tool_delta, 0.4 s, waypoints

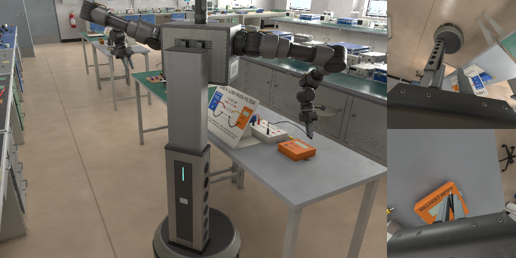R 616 729 1512, 11 91 -39, 17 -41 -90, 11. L -395 465 1930, 35 90 -28, 64 -1 77, 30. Base. Camera 838, 0 42 91, 100 1 0

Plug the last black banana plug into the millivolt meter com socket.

R437490475512454465489 L500500500500499500500 B500500501
